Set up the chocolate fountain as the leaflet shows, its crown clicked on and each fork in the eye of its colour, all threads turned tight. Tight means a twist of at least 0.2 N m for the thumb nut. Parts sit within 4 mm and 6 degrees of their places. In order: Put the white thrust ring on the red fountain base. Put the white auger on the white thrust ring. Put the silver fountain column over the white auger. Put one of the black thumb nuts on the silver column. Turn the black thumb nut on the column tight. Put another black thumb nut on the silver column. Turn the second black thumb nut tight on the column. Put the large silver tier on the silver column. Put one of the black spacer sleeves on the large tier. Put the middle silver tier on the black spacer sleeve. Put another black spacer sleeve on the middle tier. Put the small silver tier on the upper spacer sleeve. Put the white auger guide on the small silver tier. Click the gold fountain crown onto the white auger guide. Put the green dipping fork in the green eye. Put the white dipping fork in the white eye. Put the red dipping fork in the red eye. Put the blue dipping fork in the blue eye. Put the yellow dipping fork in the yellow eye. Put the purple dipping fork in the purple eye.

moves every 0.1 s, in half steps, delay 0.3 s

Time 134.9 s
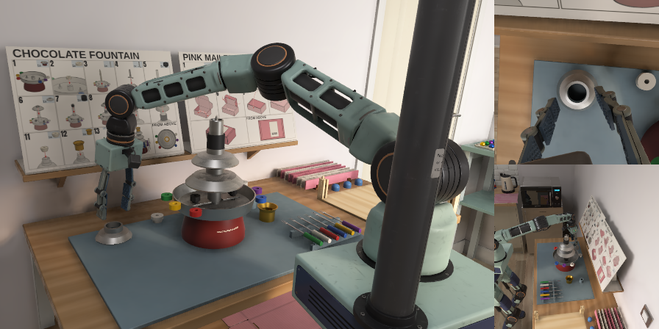C517 R419604488483598511556501583061e514513466

R495532502
R495520502
R497512501
R499508502
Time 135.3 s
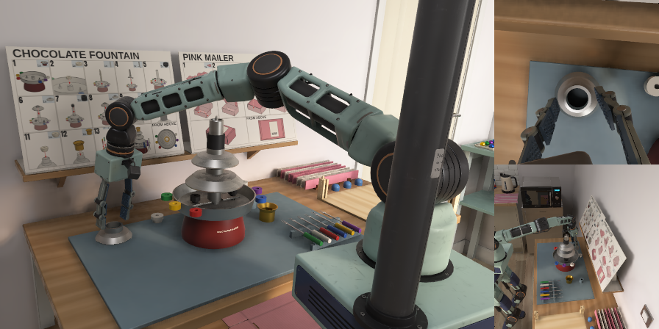C517 R418612489483598510556501583061e513517466

hold
R500502500
R500502500500500500460
R500500500500500500460
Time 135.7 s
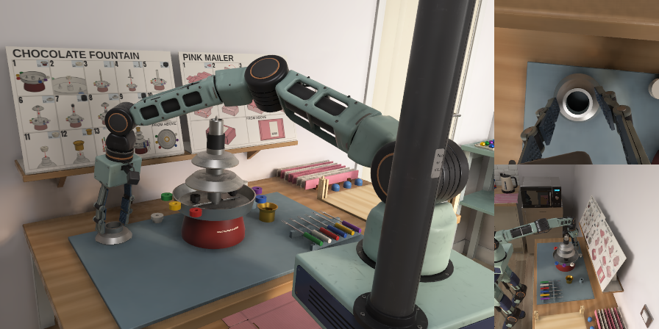C517 R418614490483598510556501583061e512519466

R500500500500500500460
R500500500500500500460
R500500500500500500490
R500500500500500500490
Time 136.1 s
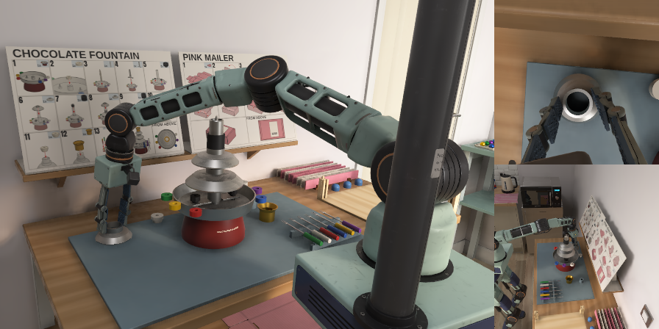C517 R418614489483598510556501583046e512519466

R500500500500500500490
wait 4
R500482500
R502462501
R510436502500502500500e518470503
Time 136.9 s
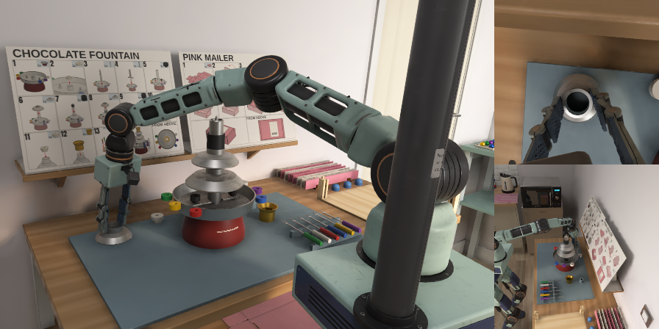C517 R418614489483598510556501583045e512519466

R519418501498504499500
R535402503498506499500
R551394502500510500500
R561388504500512500500e561424497
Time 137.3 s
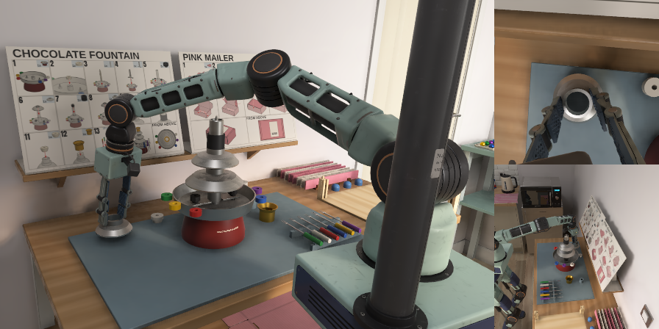C517 R418607490483598511556501583045e514515466

R562390504498512499500
R561394504499512497500
R561392504501512498500
R562392504501512498500e555442478
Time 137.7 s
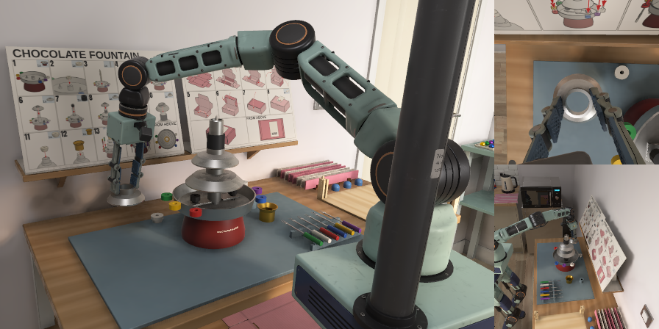C517 R430581490483598512562501578045e528496465

R564392505498510499500e555448478
R566394506498510499500e554450476
R569396505499510497500e552452470
R575402505501510498500e555454467
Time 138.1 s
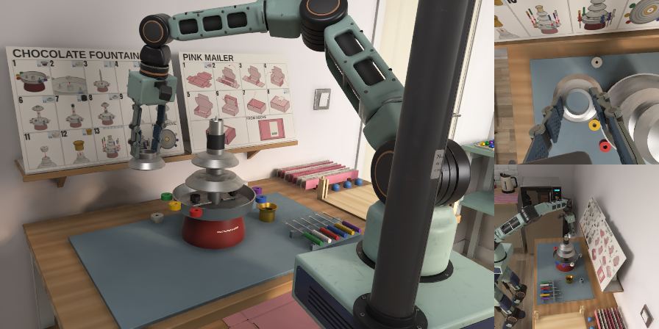C517 R443558491485598514569500572045e541482460

R583410508500510500500
R592420518498512499500
R594434527498512499500
R584466532499512497500e552482477
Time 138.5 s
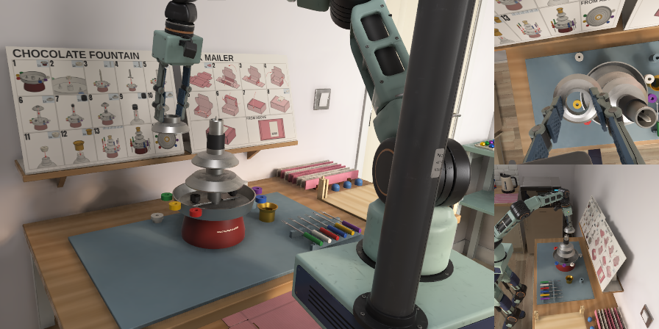C517 R457539492486598515573500568045e550474455

R568498528501510498500e543492488
R542530520500508500500e531498497
R518548509
R506548502
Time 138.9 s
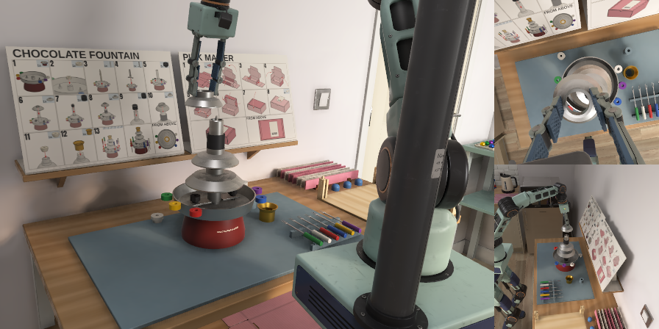C517 R478526498488598516580500561045e565467447

R500532500
R500518500
R500510500
hold
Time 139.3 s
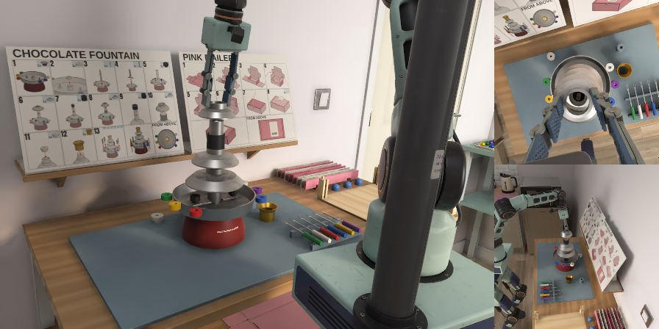C517 R482535500488598516581501559045e568467447

R500502500
hold
hold
hold
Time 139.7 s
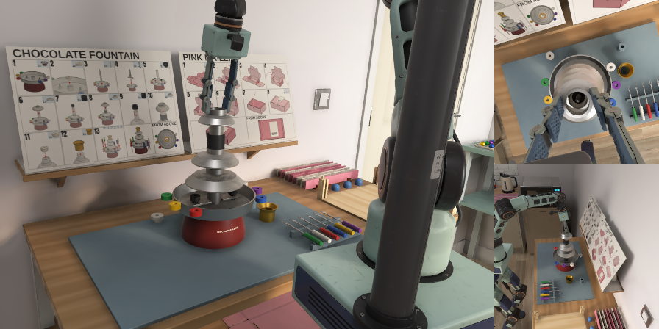C517 R482537500488598516581501559045e568467447

R500506500
R500512500499500497500
R500514500
R499512502
R500510500
R500512500
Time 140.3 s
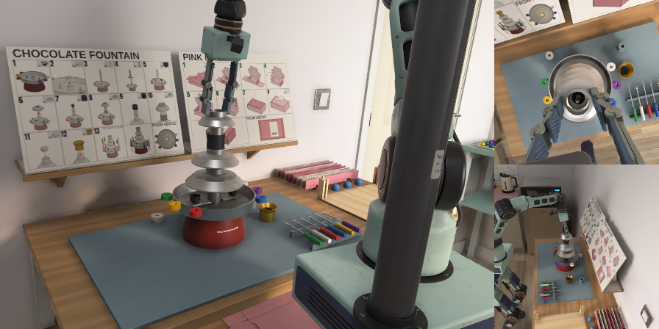C517 R482539500489598515581500559045e567468448

R500524500
R500534500
R500532500
R501522498
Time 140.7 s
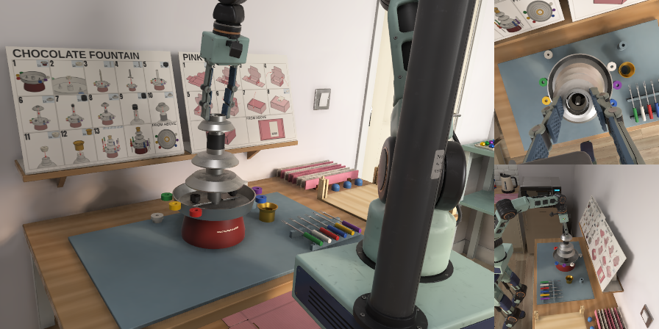C517 R482542500489598515581500559045e567468449

R501514498
R502508501
hold
R500502500500500500517
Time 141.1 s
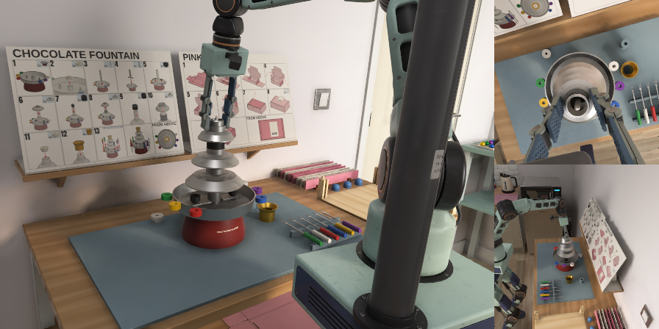C517 R481547500489598515581500559045e568469450

hold
hold
hold
hold
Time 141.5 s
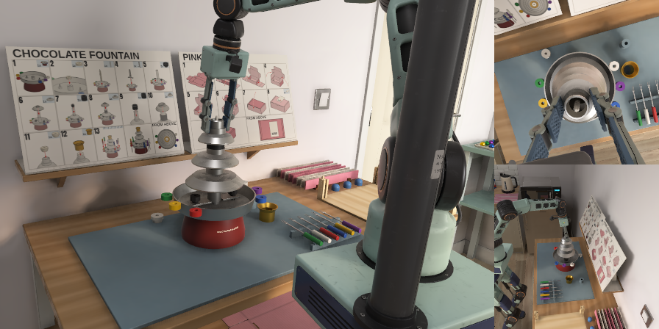C517 R482549500489598515581500558049e568469450

hold
R501484498e506498500
R504466495e509494493
R505452493e505490487
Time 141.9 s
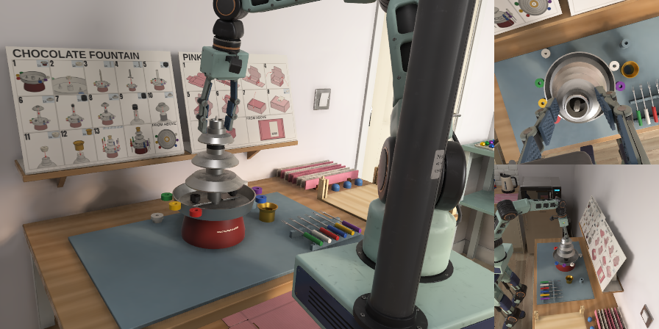C517 R482549500489598515581500558062e568469450

R497448497500500500489e499492487
R481462512502500501500e483504504
R459490529503500503500
R434530539505500504500
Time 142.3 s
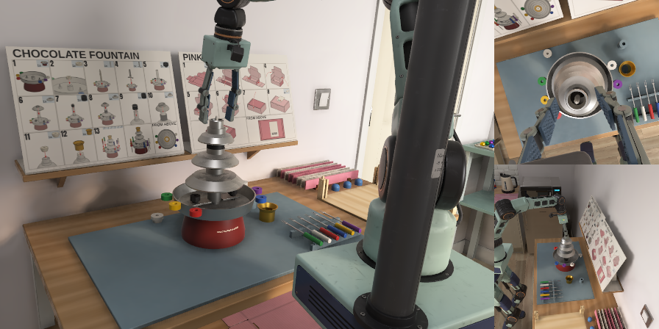C517 R482541499488598516581500559062e569468448

R419562538505500504500
R416586524507500505500
R422598513507500505500e446544540
R433606509e452548537
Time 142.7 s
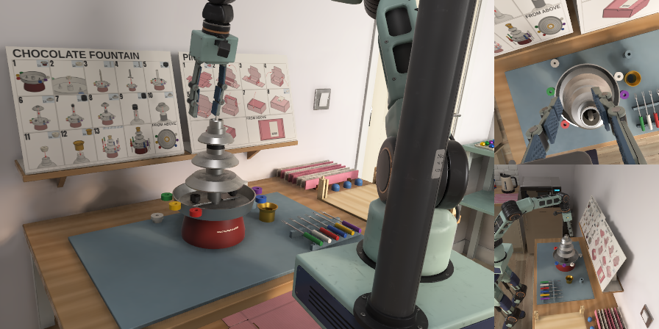C517 R472542505487598518581500559051e562471453

R440612511505500504500e453550534
R446616514e454552532
R449616515503500503500e453556529
R454616519503500503500e453562529
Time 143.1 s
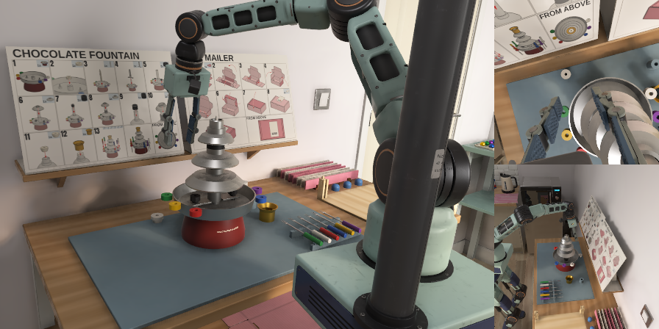C517 R456563508485597521581500558051e549481462

R457616518
R465606514
R474590512
R490564505
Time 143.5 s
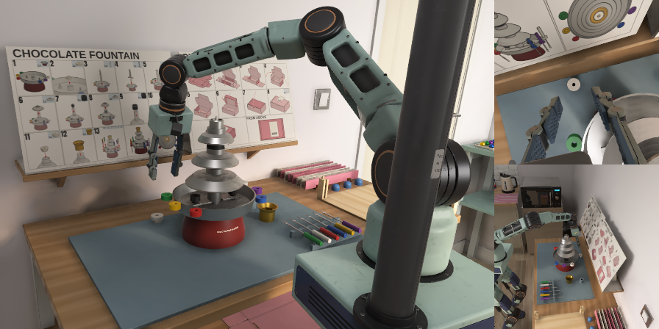C517 R446588512484596522581500558051e538494469

R502540501
R506518496
R505510498501500503500
hold
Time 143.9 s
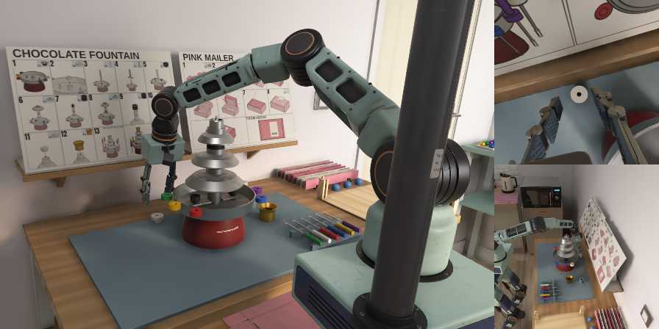C517 R442606513484596523581500558051e531505472

R502502501
hold
hold
R499512504e498514506
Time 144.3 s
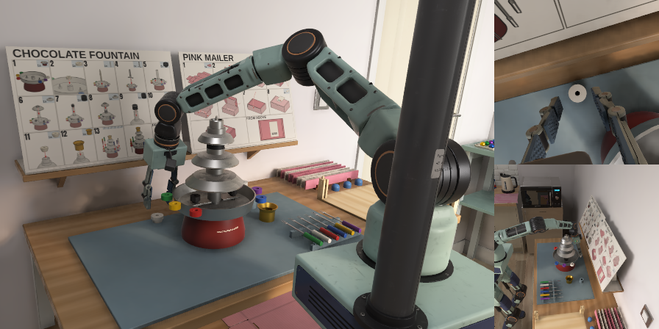C517 R442607513483596523581501558051e531505472

R495524507e493522508
R495534509e489524507
R493534508e487526506
R495530507
R498520506
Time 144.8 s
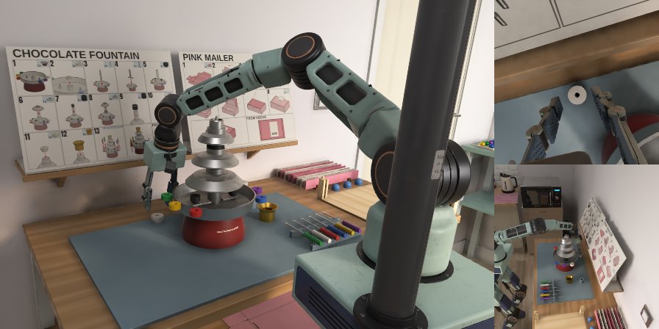C517 R442611514483596523581501558051e530509473

R499512502501500498500
R499506502
hold
R500502500
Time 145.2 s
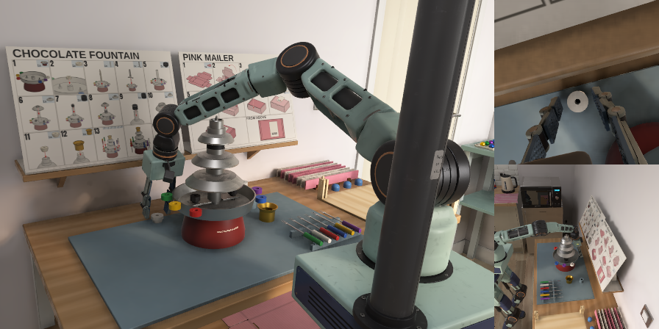C517 R441616515483596523581501558051e529512474

R500502500500500500460
R500500500500500500460
R500498500500500500460
R500500500500500500460
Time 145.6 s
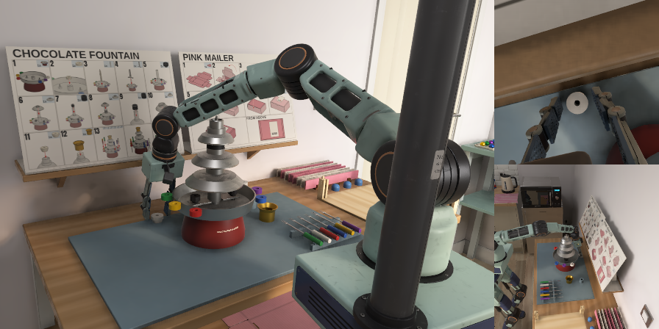C517 R441617516483596523581500558051e528513474

hold
hold
hold
hold
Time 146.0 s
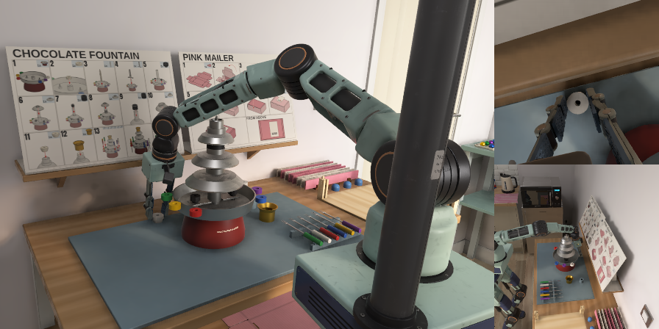C517 R441617516483596523581500558034e528513474

R500482500
R501460498
R501430496
R503410493e521454489
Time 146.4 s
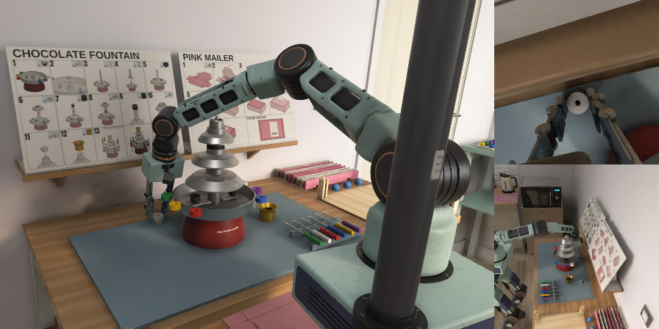C517 R441617516484596523581500558033e528513474

R510392485e529444485
R517382477e534434479
R526376471e540430473
R535378470
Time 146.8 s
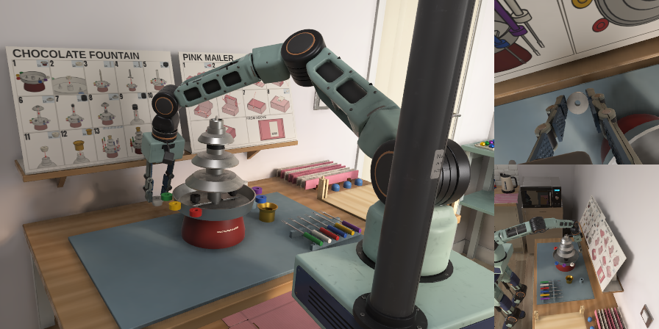C517 R441600515483596524581500558033e531505472

R544384469
R548384469
R554388471e560438461
R561390474e562444459
